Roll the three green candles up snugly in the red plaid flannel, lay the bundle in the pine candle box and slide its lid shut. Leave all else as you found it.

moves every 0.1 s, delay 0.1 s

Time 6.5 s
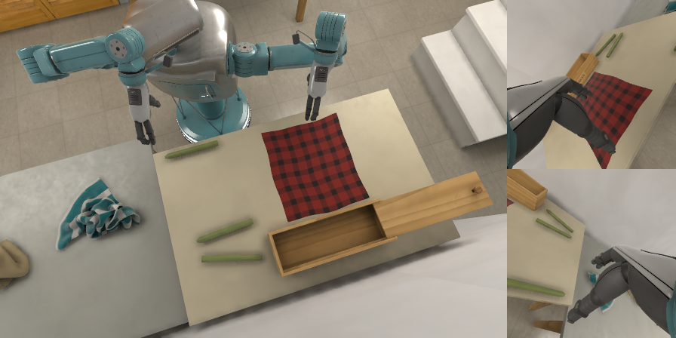C575 R427687335500600500493500400096t515488623i521606624m504606625e359661366 L544700361500600500507500600096t515512623i521394624m504394625e567713415

hold
R500497501 L500498501
R500491502e502496499 L500492502e500493501
R500484503499500500500e502491500 L500484502499500500500e501485503
R500477503e503485503 L500477502e501478502
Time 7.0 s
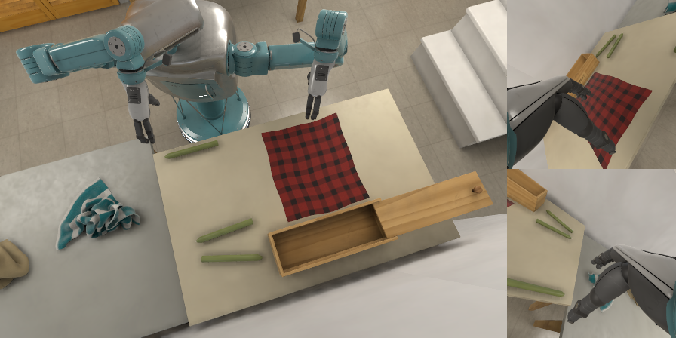C575 R427683336500600500493500400096t515488623i521606624m504606625e360660366 L544696361500600499507501600096t515512623i521394624m504394625e567710415

R500473502e504482505 L500473502e501475499
R501473500e504481506 L500474500e501474499
R501476500e503481506 L500477500e501476500
R500479500e501482506 L500479500e501479501
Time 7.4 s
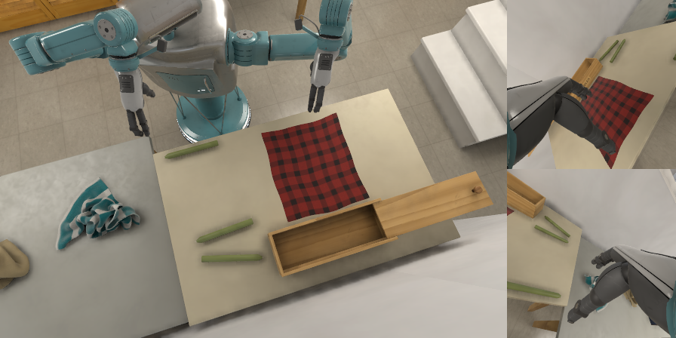C575 R428671337500600499493499400096t515488623i521606624m504606625e362652368 L544684362500600499507501600096t515512623i521394624m504394625e567699415

R499480499e501482506 L500479500e500479501
R499480499e501482506 L500479500e500479501
R500480500e502482506 L500480500e500480501
R501482500e501483505 L500482499e500481501
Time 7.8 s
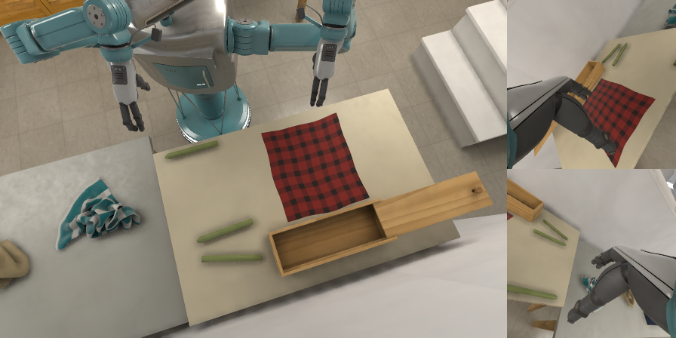C575 R427664336500600499493499400096t515488623i521606624m504606625e362644371 L544677362500600499507501600096t515512623i521394624m504394625e567691415

R500481499e502483505 L500481499e500480502
R500482498e501483505 L500481499e500479503
R500483498e501484504 L500482499e500479503
R500486498e500485503 L500485498500500500500e500482505
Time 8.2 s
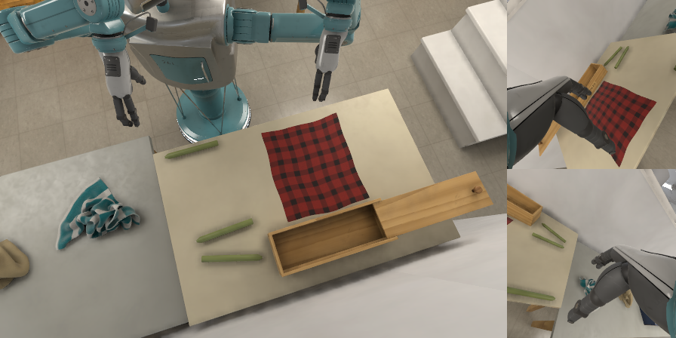C575 R427656336500600499493499400096t515488623i521606624m504606625e363637373 L544669361500600499507501600096t515512623i521394624m504394625e567682416

R500492498501500500500e499489501 L500492497e500487505
Re499497499 Le500495502
R500501498
L500501499501500500500
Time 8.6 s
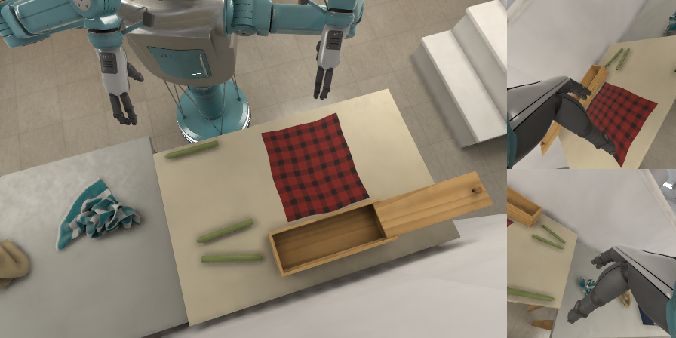C575 R427655335500600500493500400096t515488623i521606624m504606625e363635373 L544667360500600499507501600096t515512623i521394624m504394625e568679417

hold
hold
hold
R500500500 B501505503
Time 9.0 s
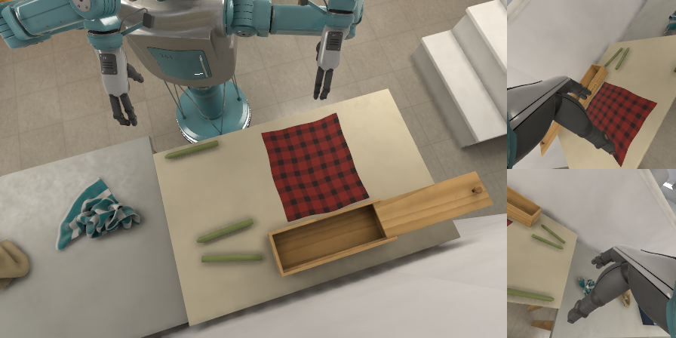C575 R427655335500600500493500400096t515488623i521606624m504606625e363635373 L544667361500600500507500600096t515512623i521394624m504394625e568679417

B503514507
B505524512
R503500500 B507533517
B508542522
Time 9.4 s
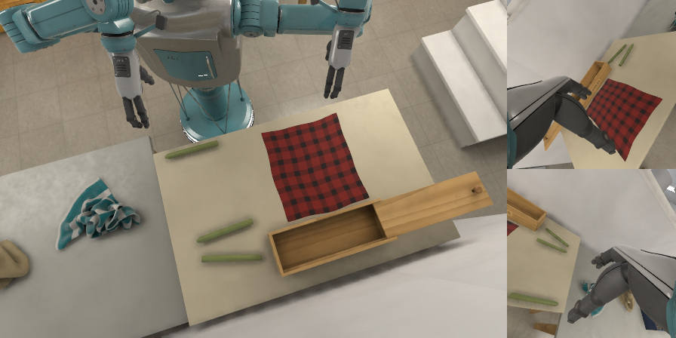C575 R440655332500600500497500400096t515488623i521606624m504606625e375635368 L556667362500600500503500600096t515512623i521394624m504394625e578679419

B510550525
B511556528
B511560531
B512564533
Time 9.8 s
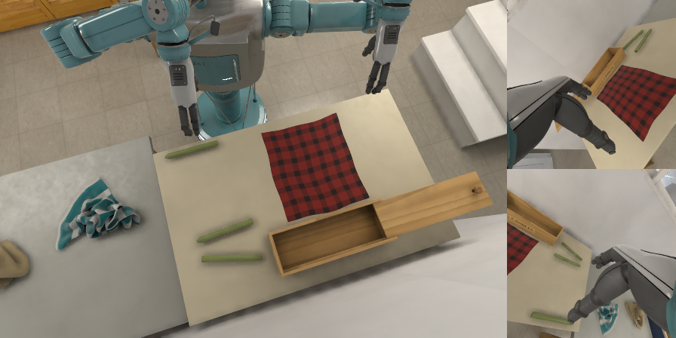C575 R474655328500600500505500400096t515488623i521606624m504606625e406635358 L587667367500600500495500600096t515512623i521394624m504394625e604679425

L500499501 B512566534
B512567534
B512566534
B512563533
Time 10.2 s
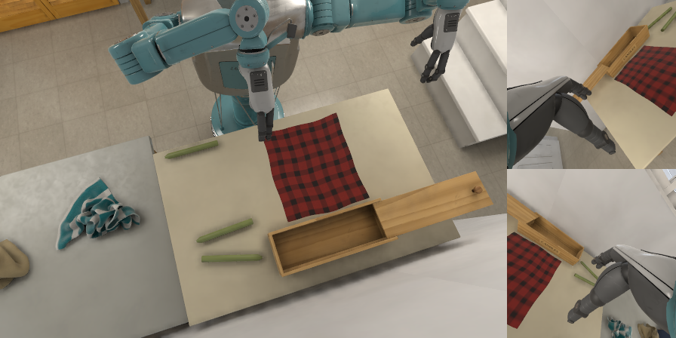C575 R516655326500600500515500401096t515488623i521606624m504606625e444635349 L624667376500600500485500599096t515512623i521394624m504394625e635679436

B511559531
B510553528
B509547524
B508540520
